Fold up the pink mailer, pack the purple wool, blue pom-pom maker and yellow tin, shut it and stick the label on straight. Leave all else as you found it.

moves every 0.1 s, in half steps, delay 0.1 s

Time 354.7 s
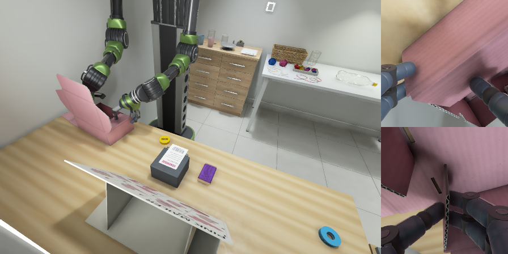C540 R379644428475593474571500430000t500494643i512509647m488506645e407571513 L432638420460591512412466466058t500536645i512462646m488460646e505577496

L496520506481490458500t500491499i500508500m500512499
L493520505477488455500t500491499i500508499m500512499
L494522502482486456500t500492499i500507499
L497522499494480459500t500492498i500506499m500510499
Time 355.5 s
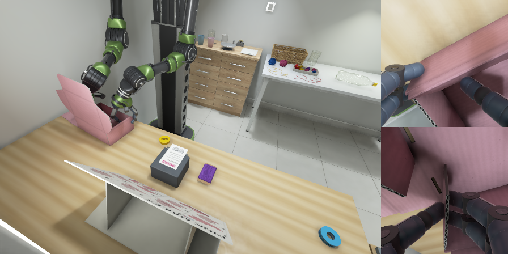C540 R379644428475593474571500430000t500494643i512509647m488506645e407571513 L433643421500600500411500454038t500525643i512471645m488468646e501577496

L513512510494510511500t500489497i500511498m500516497
L513512512491522519500t500487497i500511498m500516497
L513514512490530517500t500488497i500510498m500515497
L510516509492534512500t500488496
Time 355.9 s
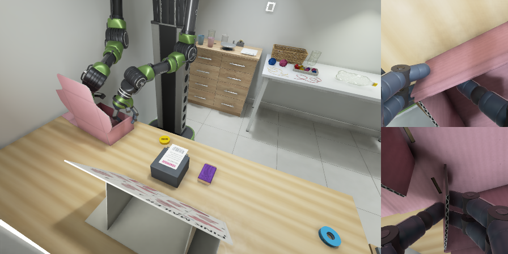C540 R379644428475593474571500430000t500494643i512509647m488506645e407571513 L434644422498600499411498455027t500521643i512477644m488475645e503577498

L507520506492536506500t500486495i500511498m500513497
L506522504493538503500t500486495i500511498m500512497
L506522504494540500500t500486496i500512498m500511498
L506524504494540500500t500487495i500512497m500511498
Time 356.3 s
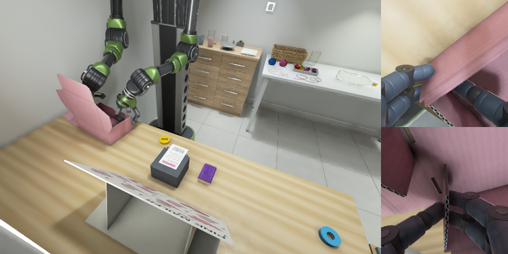C540 R379644428475593474571500430000t500494643i512509647m488506645e407571513 L435645423492600495404491473017t500515641i512481644m488482644e505577500

L507526501494540500500t500487495i500511497m500511497
L507528501494540502500i500511497m500511497
L506526500496534502500t500487494i500511497
L504524498498524501500
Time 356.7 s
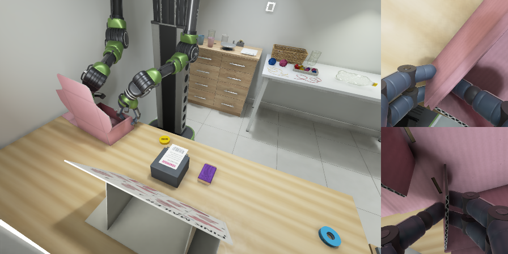C540 R379644428475593474571499430000t500494643i512509647m488506645e407571513 L436646424490599493401490495012t500513641i512483643m488486643e505577499

Lt500484493i500514496m500512497
L503522497
Lt500483493i500515496m500512497
Lt500482492i500516495m500513496
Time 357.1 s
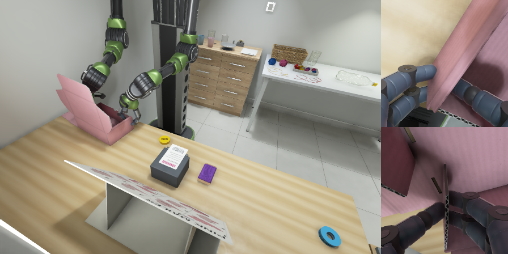C540 R379644428475593474571499430000t500494643i512509647m488506645e407571513 L436646424489599493401489505010t500513641i512484643m488488642e504577498

hold
Lt500480491i500517495m500514495
hold
hold
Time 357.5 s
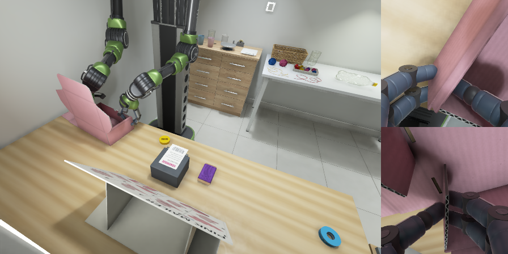C540 R379644428475593474571499430000t500494643i512509647m488506645e407571513 L436646424489599493401489505009t500512641i512484643m488488642e504577498

hold
hold
L499502498
hold
hold
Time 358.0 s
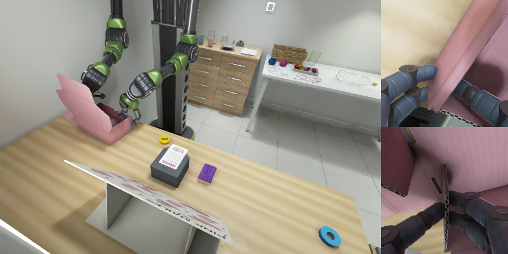C540 R379644428475593474571499430000t500494643i512509647m488506645e407571513 L436646424489599493401489505008t500512641i512485643m488489643e504577498

Lt500480490i500518494m500515494
L500500500500500500500
hold
Li500520493m500516493
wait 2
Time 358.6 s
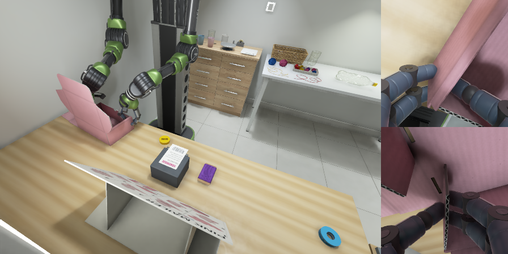C540 R379644428475593474571500430000t500494643i512509647m488506645e407571513 L436646424490599494401490505007t500511642i512484645m488489644e505577499

L498500501t500479489
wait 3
Lt500487494i500513496m500510496
Lt500498499i500502499m500502499
L498506496t500501500i500499500m500499500
L496520491i500501500
L494528485i500501500
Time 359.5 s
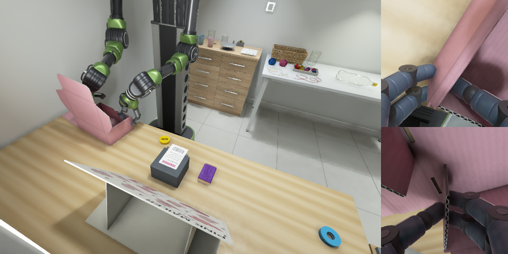C540 R379644428475593474571500430000t500494643i512509647m488506645e407571513 L436646424489599494401490505010t500513642i512483645m488488644e505577499

L494526485m500501500
Lt500504503i500500501m500497502
Lt500496499i500508498m500505499
Lt500485493i500517494m500513495
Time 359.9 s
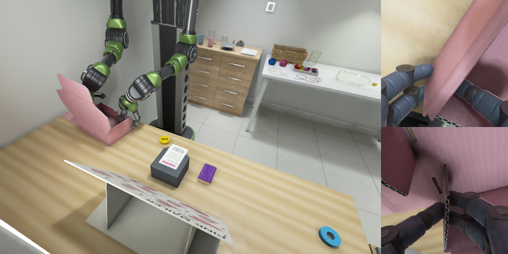C540 R379644428475593474571500430000t500494643i512509647m488506645e407571513 L435648423489599494401490505015t500515643i512480646m488486645e503577497

Lt500475487i500523491m500520492
Lt500477488m500519492
L497502497498502501500i500522491m500519491
Lm500519492
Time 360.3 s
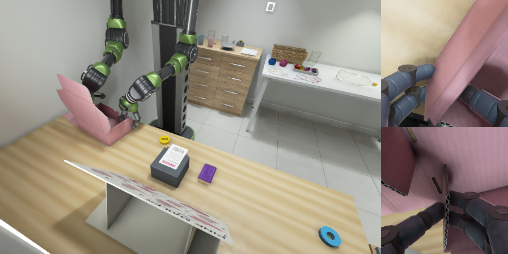C540 R379644428475593474571500430000t500494643i512509647m488506645e407571513 L436649423490599494401490505008t500511642i512482645m488488644e503577497

hold
Lt500481490
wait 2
Lt500488494i500514495m500512495
Lt500498499i500502499m500502499
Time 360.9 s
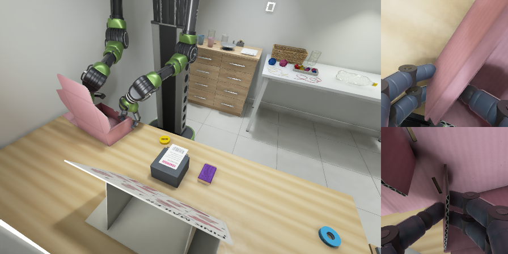C540 R379644428475593474571500430000t500494643i512509647m488506645e407571513 L436649423490599494401490506008t500510642i512483645m488489644e503577497

L494502496t500501500i500499500m500499500
L493502492
L492502490i500502500m500501500
hold
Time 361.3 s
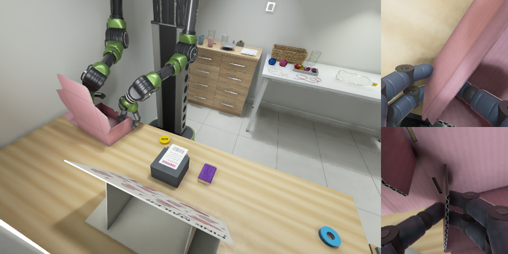C540 R379644428475593474571500430000t500494643i512509647m488506645e407571513 L435649423489599494401490506013t500512642i512479646m488486645e503577496

Lt500507504i500498501m500501502
L496504495
L496504495m500502501
Lm500505500
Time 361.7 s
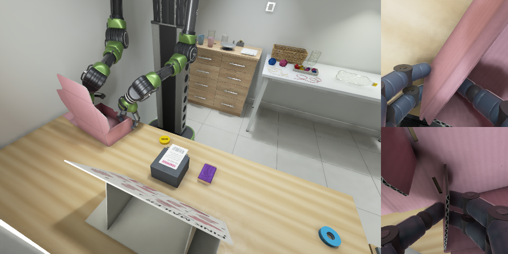C540 R379644428475593474571500430000t500494643i512509647m488506645e407571513 L435649422489599494401490506021t500518645i512477647m488484647e503577496

Lt500501500
Lm500506500
Lm500507500
Lm500507499
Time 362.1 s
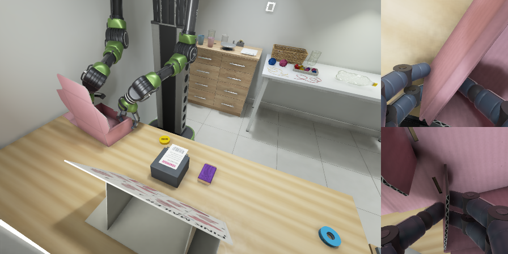C540 R379644428475593474571500430000t500494643i512509647m488506645e407571513 L435649422489599494401490506022t500520646i512477647m488485648e503577496

Lm500508499
Lm500509499
hold
Lt500499500m500508498
Lt500490497i500508498m500512495
Lt500479491i500517495m500520490
Lt500471484i500524491m500528485
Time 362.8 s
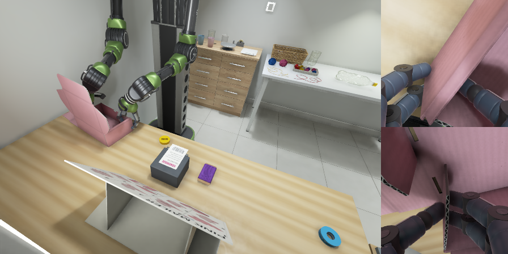C540 R379644428475593474571500430000t500494643i512509647m488506645e407571513 L435649422489599494401490506016t500516645i512478646m488488648e503577496

Lt500478487i500523490m500527485
Lt500482491i500525490m500528486
Lt500484492
Lm500526486
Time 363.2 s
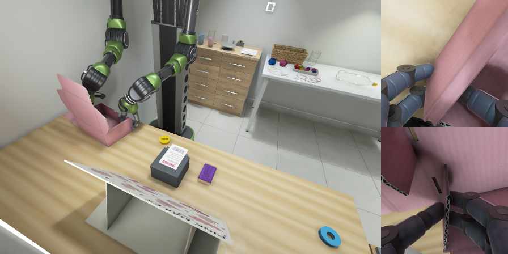C540 R379644428475593474571500429000t500494643i512509647m488506645e407571513 L436650422490599494401490506005t500508641i512481645m488491647e503577496

Lt500483491m500526486
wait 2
L492496497503498507500
L494496496505498513500
L496494495509498516500
L498494494509500518500
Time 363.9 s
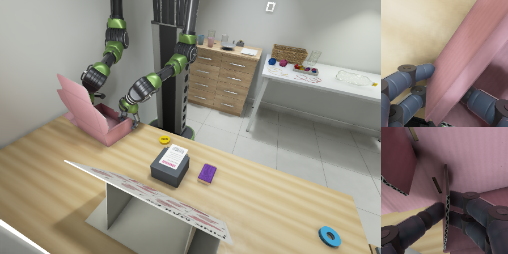C540 R379644428475593474571500429000t500494643i512509647m488506645e407571513 L436650422488599495401489505005t500509641i512482646m488492647e503577495

L498494494509500518500
L498494494509500518500
L496494495
hold
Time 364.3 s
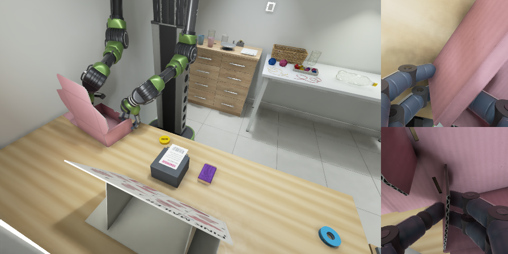C540 R379644428475593474571500429000t500494643i512509647m488506645e407571513 L436650421480598500402480505005t500510642i512483645m488493647e503577494

L493494499500498506500
L493494499
hold
hold
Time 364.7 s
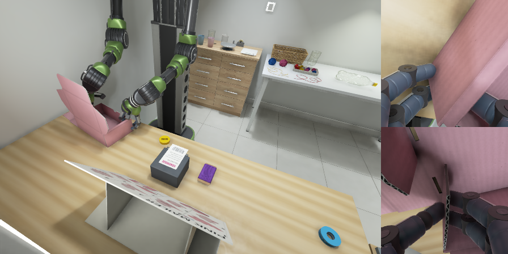C540 R379644428475593474571500429000t500494643i512509647m488506645e407571513 L436649421478598502403478505005t500510643i512483645m488493647e503577494

L497494497
L500494496
L503494497
L505496496
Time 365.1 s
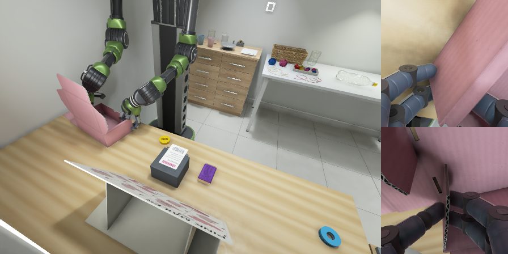C540 R379644428475593474571500429000t500494643i512509647m488506645e407571513 L437649421478597501403477505004t500510643i512483645m488494647e503577494

hold
L503496497
hold
L502496499
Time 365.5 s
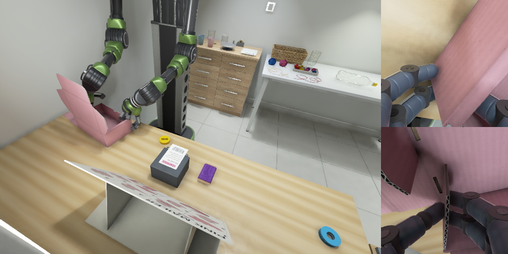C540 R379644428475593474571500429000t500494643i512509647m488506645e406571513 L437649420477597501403477505004t500511643i512485645m488495646e503577494

Lt500479489
hold
hold
L500500500500500500500
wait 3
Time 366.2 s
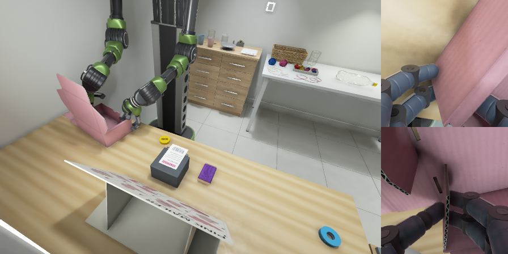C540 R379644428475593474571500430000t500494643i512509647m488506645e407571513 L437649420477597501403477505004t500512643i512485645m488496646e503577494

Lt500480490i500518492m500520488
Lt500491496i500508497m500509495
Lt500501500i500499500m500499500
Lt500502500i500498500m500498500
Lt500502500i500497500m500497500
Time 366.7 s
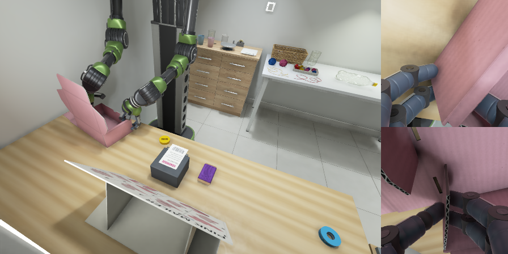C540 R379644428475593474571500430000t500494643i512509647m488506645e407571513 L437649420477597501403477505007t500514644i512484645m488495646e503577493

Lt500502500i500497500m500496500
Lt500504500i500495501m500489500
Lt500506501i500495501m500487500
Lt500507501i500498501
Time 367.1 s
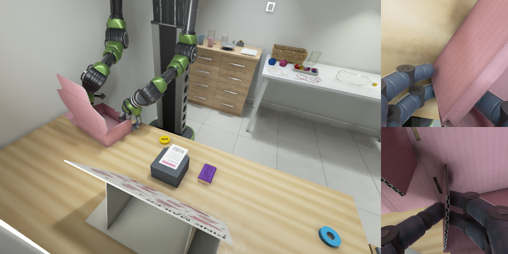C540 R379644428475593474571500430000t500494643i512509647m488506645e407571513 L437649420477597501403477505017t500518644i512480645m488488646e503577494

Lt500506501i500501501
Lt500504501
L498504501498502496500
L496510500494506490500i500501500
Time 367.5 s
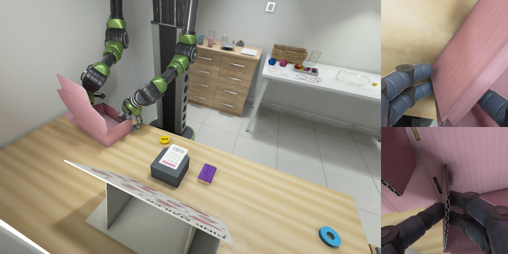C540 R379644428475593474571500430000t500494643i512509647m488506645e407571513 L437649420477597501403477505029t500526646i512479647m488480646e503577494

L493518499489508483500
L492522497485510478500t500499500
L493518499486508482500t500498500
L495510498491506489500t500497500
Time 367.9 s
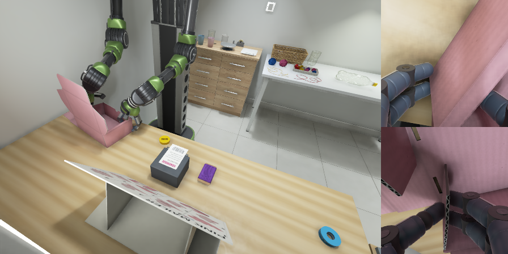C540 R379644428475593474571500430000t500494643i512509647m488506645e407571513 L437652420485599496402486510029t500526646i512480647m488480646e502577493

L497504499
Lt500497499
Lt500497499
Li500502500m500501500
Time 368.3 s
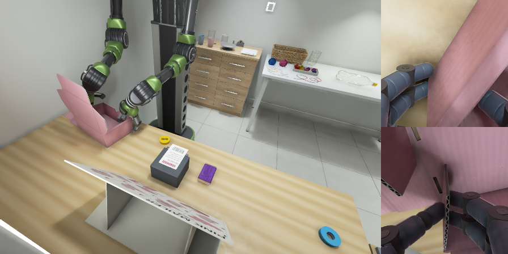C540 R379644428475593474571500430000t500494643i512509647m488506645e407571513 L436653420489599494401489512027t500524646i512480647m488480646e501576493

Lt500499500i500505500m500504500
hold
Li500505500m500505500
Lt500491497i500505498m500505498
Lt500479492i500513494m500513495
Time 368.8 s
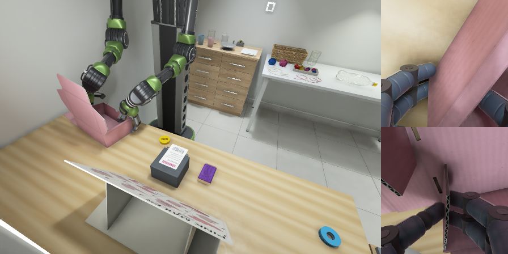C540 R379644428475593474571500430000t500494643i512509647m488506645e407571513 L436653420489599494401489512025t500525646i512483647m488482647e501576493

Lt500470486i500521490m500521491
Li500522490m500520491
Lt500480490i500524489m500520491
Lt500483492i500524489m500519491
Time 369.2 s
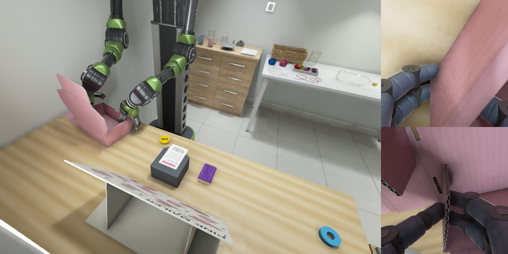C540 R379644428475593474571500430000t500494643i512509647m488506645e407571513 L437653420489599494401490512007t500511641i512486645m488488644e502576493

hold
hold
L497496499504500505500t500483492m500519492
L498494496506500510500
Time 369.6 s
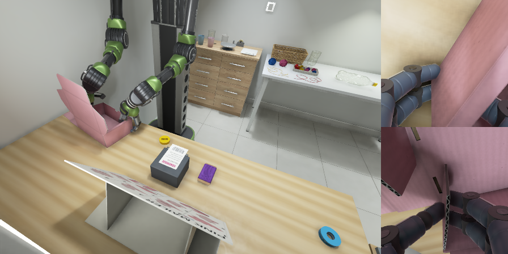C540 R379644428475593474571500429000t500494643i512509647m488506645e407571513 L437653420489599494401490512005t500511641i512487645m488489644e502576493

L498494496511500515500
L500494494509500518500t500482491i500524489m500519491
L500494494509500518500
L500492494509500516500
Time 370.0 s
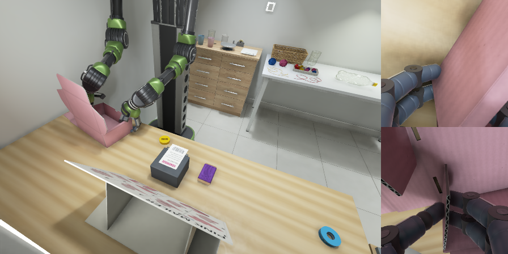C540 R379644428475593474571500429000t500494643i512509647m488506645e407571513 L437653419482598499402483511005t500512642i512488645m488490645e502576492

L498492496507500512500
Lt500480490
hold
hold
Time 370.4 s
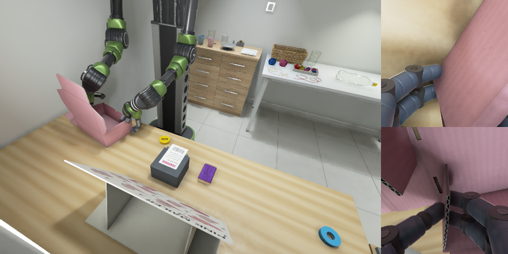C540 R379644428475593474571500429000t500494643i512509647m488506645e407571513 L438652419477597502403477511005t500512643i512489645m488491645e502576490

hold
Lt500489495i500512495m500509496
Lt500500499i500501500m500501500
Lt500501500i500499500m500499500
Lt500502500i500498500m500498500
Lt500502499i500497499m500498499
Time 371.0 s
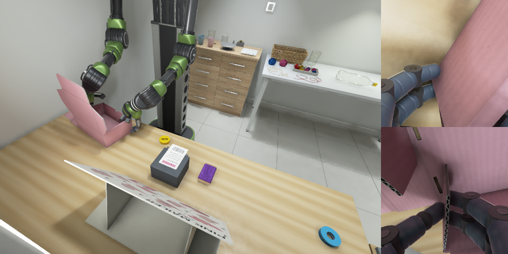C540 R379644428475593474571500429000t500494643i512509647m488506645e407571513 L437652419477597502403476511011t500515644i512487646m488489646e502576490

L499498498t500505500i500495499m500493499
Lt500507501i500494500m500490500
Lt500508502i500494501m500489501
L500500500499504498500t500507502m500495501
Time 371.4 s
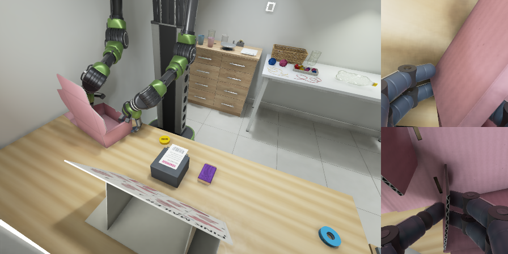C540 R379644428475593474571500430000t500494643i512509647m488506645e407571513 L437652419476597503404476511022t500521644i512481645m488482645e502576490

L501500497499512492500t500505501i500498501
L501500497497520488500t500503501
L502500495498524486500m500501500
L500502496497526486500
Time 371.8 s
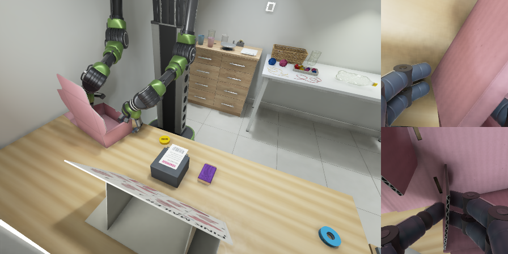C540 R379644428475593474571500430000t500494643i512509647m488506645e407571513 L437652418479598503404479515034t500528646i512477646m488477646e501576488

L500502496493528488500t500499500
L500500496489528489500t500498499
L500500496488528492500t500497499
L498502494485530491500t500496499
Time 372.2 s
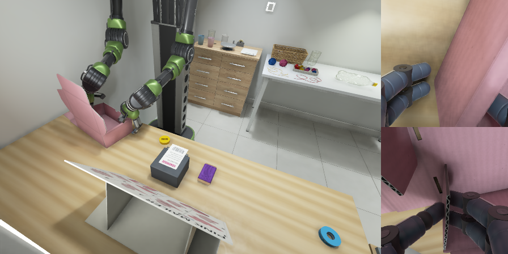C540 R379644428475593474571500430000t500494643i512509647m488506645e407571513 L438652417486599502406486530035t500529646i512477646m488477646e499575485

L494502492485532489500
L491502489483532490500t500496499
L488502487486528493500
L489500489490520496500t500496500
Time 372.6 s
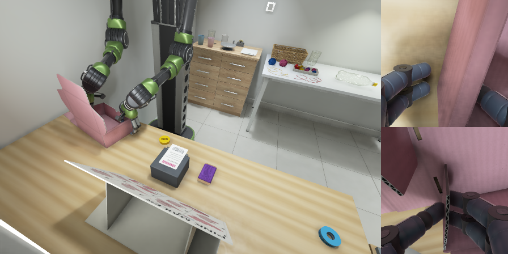C540 R379644428475593474571500430000t500494643i512509647m488506645e407571513 L437652416491600496412494546032t500527645i512477646m488477646e497574483

L493500492
L497500497
hold
hold
